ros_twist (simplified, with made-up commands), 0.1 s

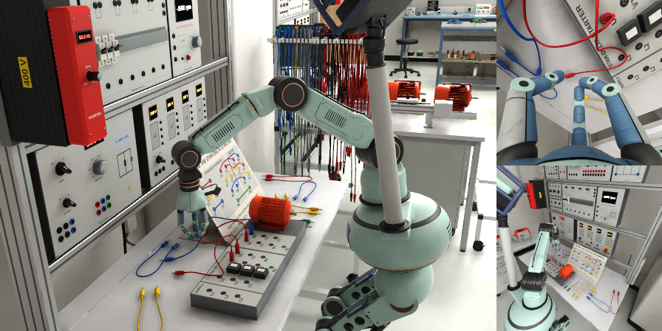R 452 382 148, -3 -1 -100, -39 92 1, 19, tips 0 -34 146, 7 4 147, -9 5 147. Base. Camera -183 1585 881, 33 -87 -36, -94 -34 -3

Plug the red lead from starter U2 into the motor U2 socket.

twist: {linear: {x: 0.147, y: 0.077, z: -0.165}, angular: {x: -0.05, y: 0.27, z: -0.71}}
gripper: {position: 0.019}
thumb: {thumb_x: 0.000, thumb_y: 0.000, thumb_z: 0.000}
index: {index_x: 0.000, index_y: 0.000, index_z: 0.000}
middle: {middle_x: 0.000, middle_y: 0.000, middle_z: 0.000}
cmd_vel: {linear: {x: 0.000, y: 0.000}, angular: {z: 0.00}}
